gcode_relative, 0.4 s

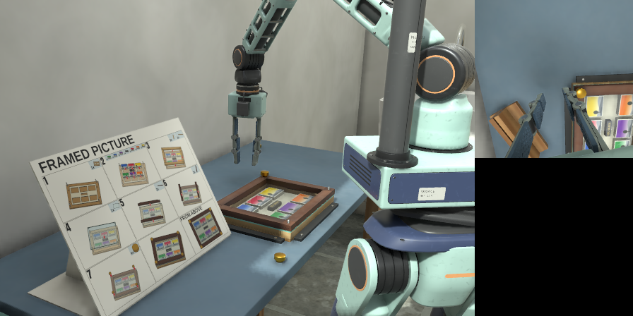R 472 317 88, 0 0 -100, -41 -91 0, 39. Base. Camera -940 536 516, 95 -13 -29, -13 -99 2

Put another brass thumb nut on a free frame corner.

G91 G1 X34.5 Y42.0 Z-1.1 A0.4 B0.0 C41.6 S39.5
